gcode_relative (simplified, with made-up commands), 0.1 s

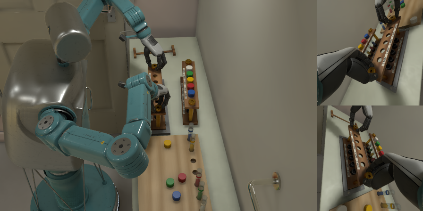R 441 -57 123, -1 0 -100, 72 69 0, 20, tips 15 30 124, 22 65 125, 4 66 125. L 447 187 124, 0 1 -100, -80 60 1, 20, tips 17 -29 124, 21 -64 125, 4 -65 125. Base. Camera 367 -966 1066, 6 70 -72, 100 -8 0

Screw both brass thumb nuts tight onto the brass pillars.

T1 G91 G1 X0.0 Y0.0 Z0.0 A-0.1 B0.0 C-10.0 S5.0
T1 M100 (index) -0.1 -0.9 0.0
T2 G91 G1 X0.0 Y0.0 Z0.0 A-0.1 B0.0 C-10.0 S5.5
T2 M100 (middle) 0.5 1.2 -0.5
